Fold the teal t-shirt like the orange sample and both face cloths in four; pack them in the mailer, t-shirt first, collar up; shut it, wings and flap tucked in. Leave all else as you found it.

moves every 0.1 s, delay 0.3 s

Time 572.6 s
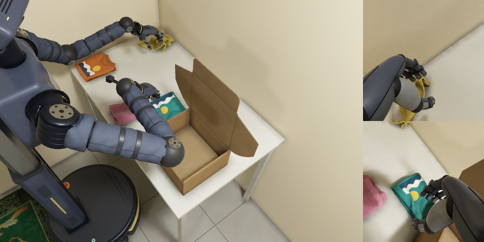C554 R459745453500600500553500585050t515514624i521579625m504579625r488580622l473582609e490698363 L463759565515598510420518443049t515485625i521421626m504421625r487420622l473418609e366729510

Re503506502 Le501510504
R500499500e503508503 Le502511504
Re503509503 L500499500e502513504
Re503509503 Le503514505
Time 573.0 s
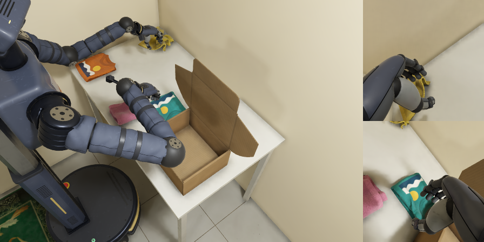C554 R459745453500600500554500584050t515514624i521579625m504579625r488580622l473582609e490699364 L462759565515598511420518443049t515485625i521421626m504421625r487420622l473418609e366731510

Re504509504 Le503514505
Re503509504 Le503514505
Re503510504 Le503514505
Re503510504 Le504514506
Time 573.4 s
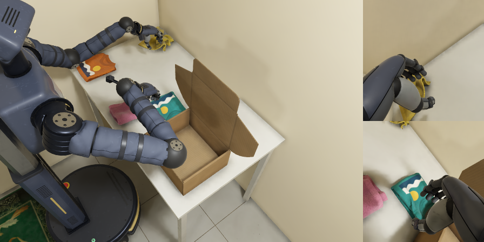C554 R459745453500600500554500584050t515514624i521579625m504579625r488580622l473582609e492703365 L462759565515598511420518442049t515485625i521421626m504421625r487420622l473418609e367737512

Re503509504 Le504514506
Re503509504 L500500500e504514505
Re503509504 Le505513505
R500500500e502509504 Le504512505
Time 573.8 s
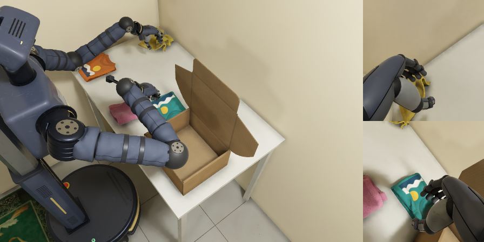C554 R460745453500600500554500584050t515514624i521579625m504579625r488580622l473582609e493707366 L463758565515598510420518442049t515485625i521421626m504421625r487420622l473418609e368743514

Re502507503 L500500500e504510504
R500500500e501505503 Le503508503
Re501504502 Le502506502
hold
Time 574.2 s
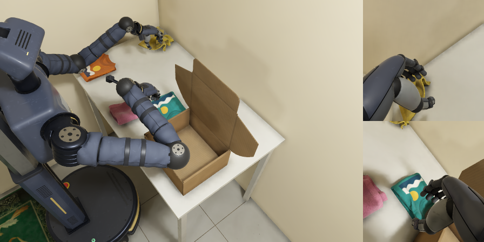C554 R459745453500600500553500584050t515514624i521579625m504579625r488580622l473582609e494711368 L463758565515598511420518442049t515485625i521421626m504421625r487420622l473418609e370749516

R500501500
R500501500
hold
hold
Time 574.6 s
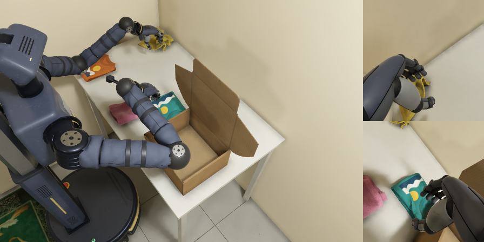C554 R459745453500600500553500584050t515514624i521579625m504579625r488580622l473582609e495713369 L463759565515598510420518443049t515485625i521421626m504421625r487420622l473418609e371752517

hold
hold
L501501504500503499500t500494500i500505500m500505500r500505500l500504500
L502501509501506499500
L503501513501508498500t500499500i500502500m500502500r500505500l500505500
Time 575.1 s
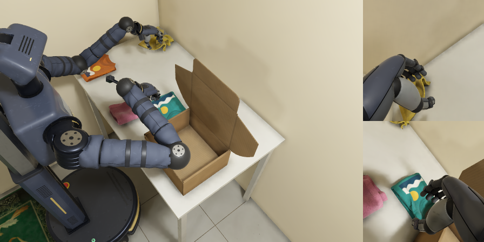C554 R460745453500600500553500585050t515514624i521579625m504579625r488580622l473582609e494713369 L463759565515598510420518442049t515485625i521421626m504421625r487420622l473418609e371752517

L503502514501509497500t500495499i500503499m500501499
L503504515502510496500t500500499i500501500m500501500
L505506515502511496500t500495500i500503500m500502500
L506508516501512497500t501493499i500504500m500503500
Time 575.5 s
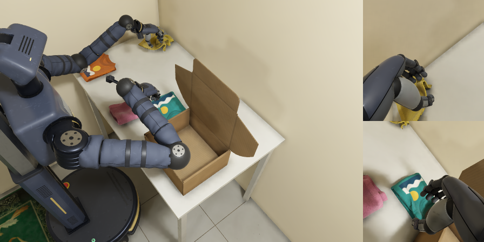C554 R460745453500600500553500584050t515514624i521579625m504579625r488580622l473582609e494713368 L464759568517598510416520449041t515481625i521425626m504425625r487425622l473423609e371750518

L506509516501512497500t501490499i500506499m500503499
L506510516502512496500t500503500i500499500m500501500
L507512515502511496500m500499500
L507514514501509497500
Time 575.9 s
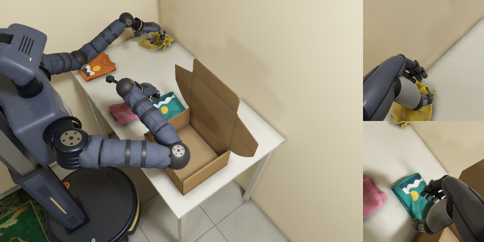C554 R459745453500600500553500584050t515514624i521579625m504579625r488580622l473582609e494713368 L466762576524597508409525466032t515475624i521429625m504427625r487426622l473424609e371747521

L508516513501506498500
L508520512501503499500
L507524511
L506524509
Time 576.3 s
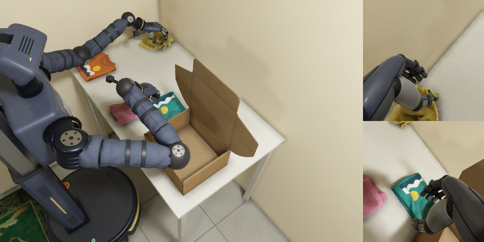C554 R459745453500600500553500584050t515514624i521579625m504579625r488580622l473582609e494713368 L469768582530595506407530480037t515479624i521427625m504427625r487426622l473424609e376742523

L505520507
L503512504
hold
hold
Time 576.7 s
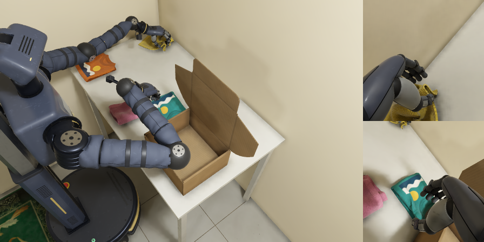C554 R460745453500600500553500584050t515514624i521579625m504579625r488580622l473582609e494713368 L472777587530595506407531482038t515479624i521427625m504427625r487426622l473424609e383736523

hold
L499502501t500496500i500504500m500504500r500505500l500504500
L500505502i500505500
L500505503t500496500i500505500m500504500r500505500l500504500e505495501
L500504503t500497500i500505500m500504500r500506500l500504500e505494502
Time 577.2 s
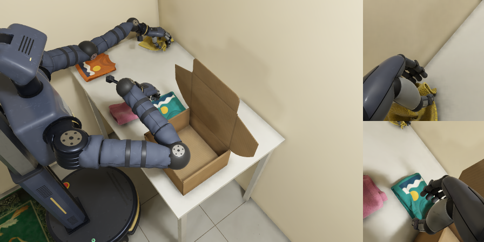C554 R459745453500600500553500585050t515514624i521579625m504579625r488580622l473582609e494713368 L473779588530595506407531482038t515479624i521427625m504427625r487426622l473424609e386734522

L500502502t500497500i500505500m500504500l500505500
Lt500497500i500505500m500504500r500506500l500505500
Lt500497500i500505500m500504500r500506500l500505500
Lt500497500i500505500m500504500r500506500l500505500
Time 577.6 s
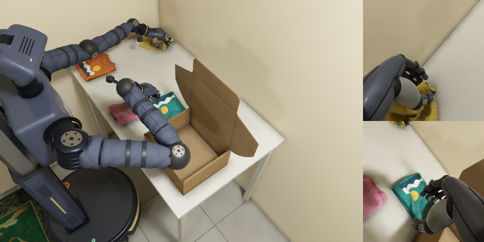C554 R460745453500600500554500584050t515514624i521579625m504579625r488580622l473582609e495714369 L473781589530595506407531482028t515475624i521433625m504431625r487432622l473429609e387732523

Lt500497500i500505500m500504500r500506500l500505500
Lt500496500i500505500m500504500r500506500l500505500
Lt500496500i500505500m500504500r500506500l500506500
Lt500496500i500506500m500504500r500506500l500506500
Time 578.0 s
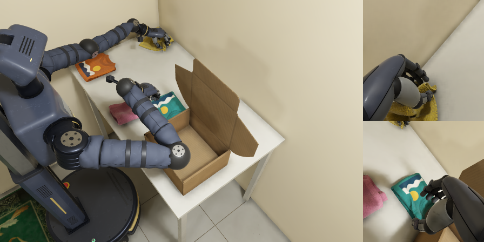C554 R460745453500600500553500584050t515514624i521579625m504579625r488580622l473582609e495713369 L473782589530595506407531482019t515472624i521439625m504437625r487440622l473435609e388731523

Lt500496500i500506500m500505500r500506500l500506500
Lt499495500i500506499m500505500r500506500l500506500
Lt499495500i500507498m500505500l500506500
Lt500494500m500505500l500506500
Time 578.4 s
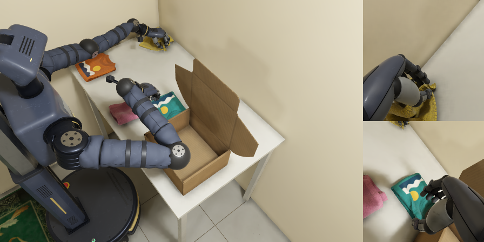C554 R460745453500600500553500585050t515514624i521579625m504579625r488580622l473582609e495713369 L473782589530595506407531482010t516468624i521445626m504441625r487447622l472442609e388731523

Lt500492500m500505500
Lm500506500
Lt501494498i500501500m500502499
Lt501488497i499504499m501504498
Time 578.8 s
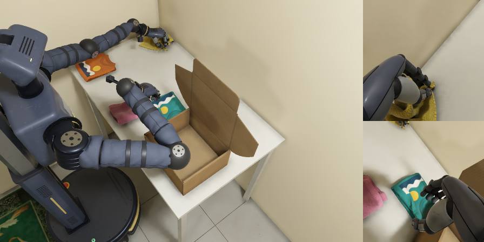C554 R460745453500600500553500585050t515514624i521579625m504579625r488580622l473582609e495713369 L473782589530595506407531482004t515467625i521450625m504447626r487452622l472449610e388731523

Lt501484495i499507497m501505497
Lt501483495i499508497
hold
L499495499t501486495
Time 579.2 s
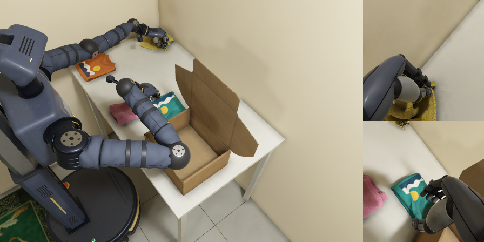C554 R460745453500600500553500585050t515514624i521579625m504579625r488580622l473582609e495713369 L473782589530595506407531482000t515464625i521450626m504448626r487453622l472452610e388731523

L498491497
L497489495
L496488493
L495489491500501500500
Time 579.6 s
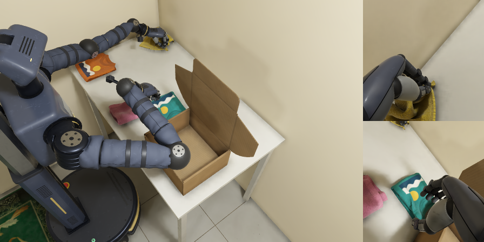C554 R460745453500600500553500585050t515514624i521579625m504579625r488580622l473582609e495713369 L473781589530595506407531482000t515461625i521453625m504447627r487453622l472452610e387732523

L495491488500503500500
L494492487500504500500
L492494488500504500500
L493496489499503500500
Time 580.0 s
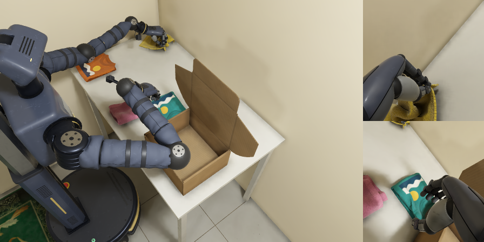C554 R460745453500600500553500585050t515514624i521579625m504579625r488580622l473582609e495713369 L471776586530595506406531483000t516461625i521452625m504447627r487453622l472452610e381739523

L494498490499502500500
L496499494
hold
hold
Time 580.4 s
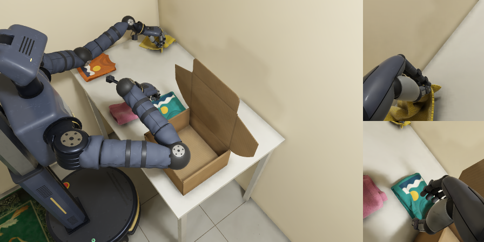C554 R460745453500600500553500585050t515514624i521579625m504579625r488580622l473582609e495713369 L469774581530595505406531487000t516461625i521452625m504447627r487453622l472452610e376743522

hold
L500500494500502500500
L499500489500503500500
L498501486500503500500
L498501486500503500500
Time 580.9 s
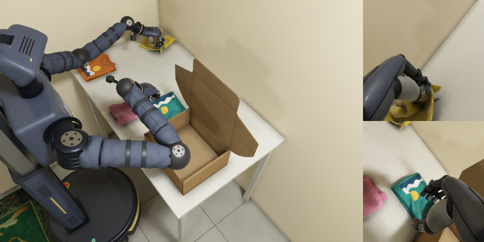C554 R460745453500600500553500584050t515514624i521579625m504579625r488580622l473582609e495713369 L467773579530595504406531488000t516461625i521452625m504447627r487453622l472452610e374745522

L498501485500503500500
L497501483500504500500
L496501481500504500500
L496501481499504500500
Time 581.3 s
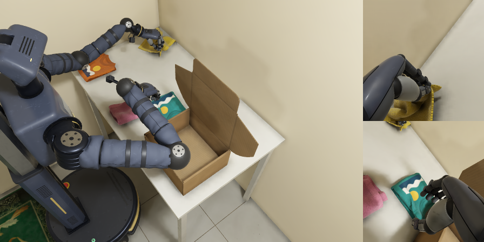C554 R459745453500600500553500585050t515514624i521579625m504579625r488580622l473582609e495713369 L467774574531595503405531493000t516461625i521452625m504447627r487453622l472452610e372748520

L496500480499505500500
L495501479500505500500
L495501479500505500500
L494500478500505500500
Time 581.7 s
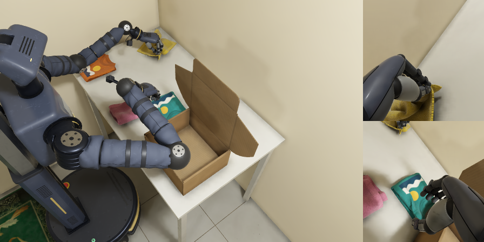C554 R459745453500600500553500585050t515514624i521579625m504579625r488580622l473582609e495713369 L465774566531595501405531498000t516460625i521452625m504447627r487453622l472452610e368752519

L493500478500505500500
L492501477500505500500
L492500477499505499500
L491500477499505499500
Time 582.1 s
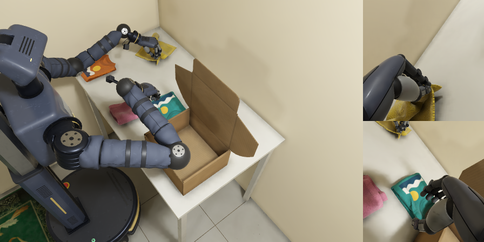C554 R460745453500600500553500585050t515514624i521579625m504579625r488580622l473582609e495713369 L463774556531595499405531505000t516460625i521452625m504448627r487453622l472452610e364756517

L491500477499505500500
L491500476500505500500
L491500476500505499500
L492500476500505499500
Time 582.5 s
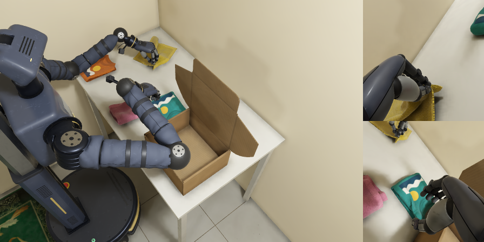C554 R460745453500600500553500585050t515514624i521579625m504579625r488580622l473582609e495713369 L460774546532595496406532512000t516460625i521452625m504448627r487453622l472452610e358759514

L492500476499506500500
L493500476499507500500
L494500477500507499500
L494500476500507499500
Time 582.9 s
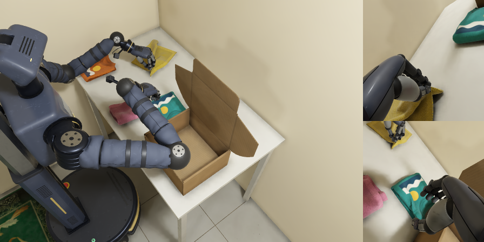C554 R460745453500600500553500585050t515514624i521579625m504579625r488580622l473582609e495713369 L456774536532595494407532519000t516460625i521452625m504448627r487453622l472452610e353762511

L494500476499507500500
L495500477499507500500
L497500478500507500500
L499500479500507499500
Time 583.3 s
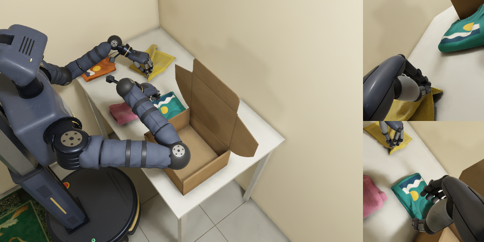C554 R460745453500600500553500585050t515514624i521579625m504579625r488580622l473582609e495713369 L453774525532594491410533528000t516460625i521452625m504448627r487453622l472452610e349764509

L501500480499507499500
L502500481499506499500
L502500482499506499500
L503500483499505499500
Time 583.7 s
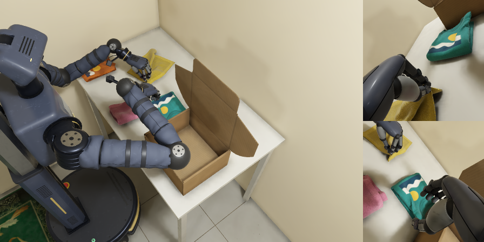C554 R460745453500600500553500585050t515514624i521579625m504579625r488580622l473582609e495713369 L452774515531594487414534537000t516460625i521452625m504448626r487453622l472452610e348765508

L504500484499505499500
L504500485499505499500
L503500487500504499500
L503500489500503499500
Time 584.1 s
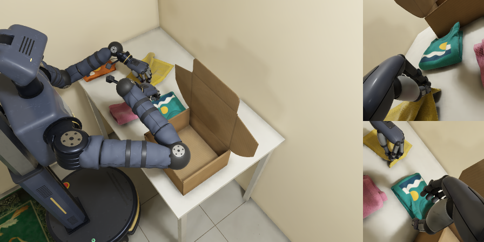C554 R460745453500600500553500585050t515514624i521579625m504579625r488580622l473582609e495713369 L453775507531593483418536544000t516460625i521452625m504448626r487453622l472452610e349766507

L502500493
hold
hold
hold
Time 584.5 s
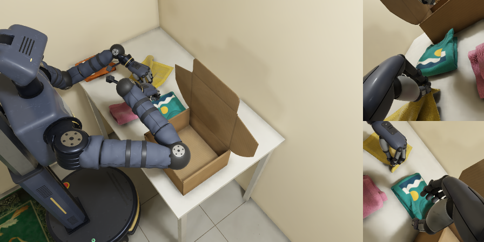C554 R460745453500600500553500585050t515514624i521579625m504579625r488580622l473582609e495713369 L454775501532593481421537549000t516460625i521452625m504448626r487453622l472452610e351767505

hold
L499502503
L498505505
L497508507
L496509508
L496509508
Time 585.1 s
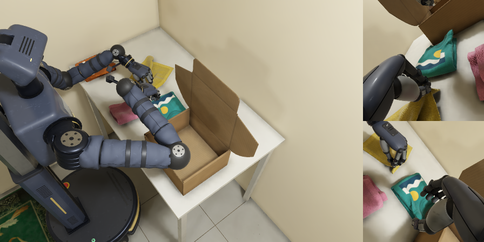C554 R460745453500600500553500585050t515514624i521579625m504579625r488580622l473582609e495713369 L454775501532593480421537549000t516460625i521452625m504448626r487453622l472452610e351767505

L496508509501500501500
L496508510
L497508509501500502500
L497507507
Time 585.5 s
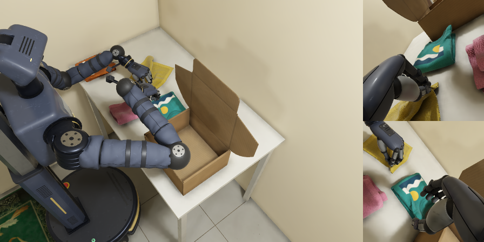C554 R460745453500600500553500585050t515514624i521579625m504579625r488580622l473582609e495713369 L453779504532593480421537549000t516460625i521452625m504448626r487453622l472452610e349767505

L498505506501500501500
L499503504
hold
hold
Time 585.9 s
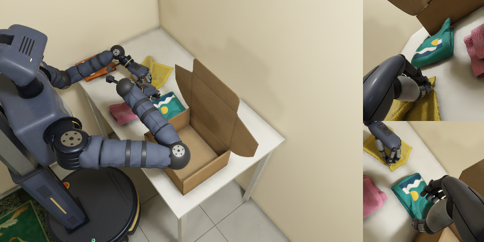C554 R460745453500600500553500585050t515514624i521579625m504579625r488580622l473582609e495713369 L451782508530594481420535549000t516460625i521452625m504448626r487453622l472452610e348767506

hold
L500500499t500492497i500502499m500502498r500496500l499496501
L500499498t499508500i501486502m500487500r499482502l497483502
L500499498t499526501i501470502m500473500r499471502l499469501
L501499498t499530500i502469500m500476500r500473500l501469499
L501499498i498475497m501482498r501484498
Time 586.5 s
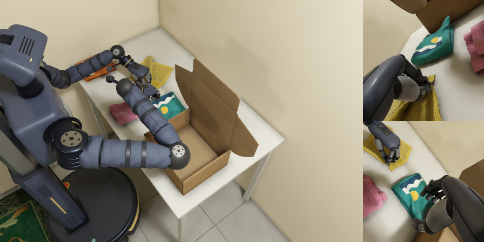C554 R460745453500600500553500584050t515514624i521579625m504579625r488580622l473582609e495713369 L451783509529594482420534550000t516460625i521451625m504448626r487452622l472451610e348766506

L500499498t500516499i498485497m500488498r501491498l502490498
L500500498t500513499i498495499m500494499r501494499
L500499499500500501500t500511499i500500501m500498500e502502498
L499492500501498502500i500503501
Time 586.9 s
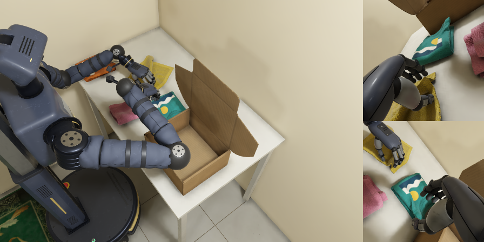C554 R460745453500600500553500584050t515514624i521579625m504579625r488580622l473582609e495713369 L451782508529594482420534550047t515483625i523420626m504422626r487423623l471418610e349766506

L497484502501496502500
L496478503501495502500t500499500i500501500
L495478502502494503500t500495501
L495481503502493504500t500494501
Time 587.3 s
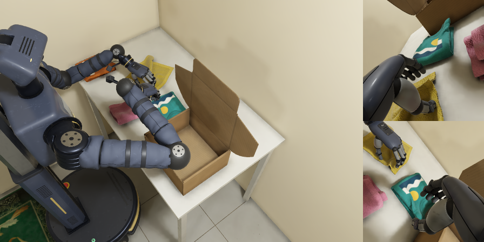C554 R460745453500600500553500584050t515514624i521579625m504579625r488580622l473582609e495714369 L451780508528594483419533549064t515494623i521416625m504416625r488417622l472414609e349767506

L495485503501492504500
L494488504501491503500
L492490504501490503500
L491490504500489503500
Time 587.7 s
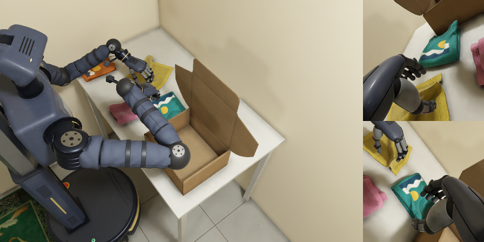C554 R459745453500600500553500585050t515514624i521579625m504579625r488580622l473582609e495714369 L449771509525596488414528542061t515492624i521417625m504416625r488417622l472414609e348764510

L492490505500488503500
L492491505500487503500
L491492505501487504500
L490493505501488504500
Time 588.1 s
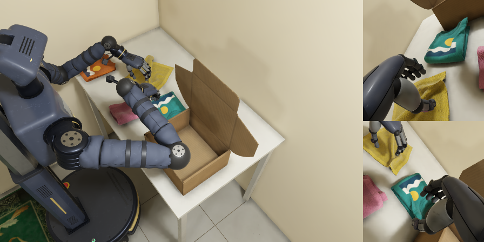C554 R459745453500600500553500585050t515514624i521579625m504579625r488580622l473582609e495714369 L446767511522597492407523529059t515490624i521417625m504416625r488417622l472414609e346763511

L490493505501488503500
L490495505500487503500e498501498
L490495506500487504500e499501498
L490496505501487504500e500500499
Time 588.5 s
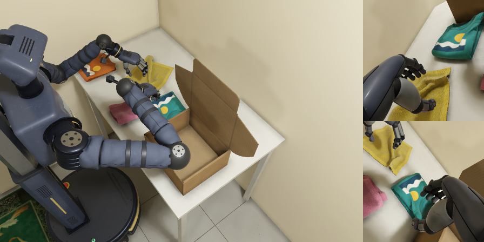C554 R460745453500600500553500585050t515514624i521579625m504579625r488580622l473582609e495714369 L442763514518598497402518511059t515490624i521417625m504416625r488417622l472414609e344762512

L490498505501487504500
L490499505500487504500
L491499505500487503500
L491500505499487503500
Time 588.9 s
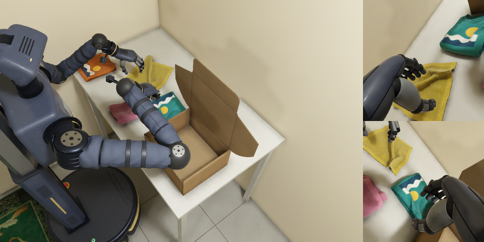C554 R460745453500600500553500585050t515514624i521579625m504579625r488580622l473582609e495713369 L438761516514599500401514494059t515490624i521417625m504416625r488417622l472414609e343763511

L491501505499487503500
L492500505499488502500
L492500505499488502500
L492501505499488502500
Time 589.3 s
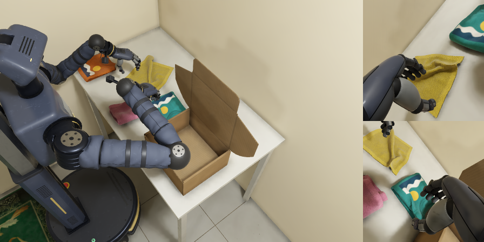C554 R460745453500600500553500585050t515514624i521579625m504579625r488580622l473582609e495713369 L433761518508600502404508472059t515490624i521417625m504416625r488417622l472414609e342763511

L493501504499489502500
L493501504499490502500
L494501504500491502500
L494501504500491502500
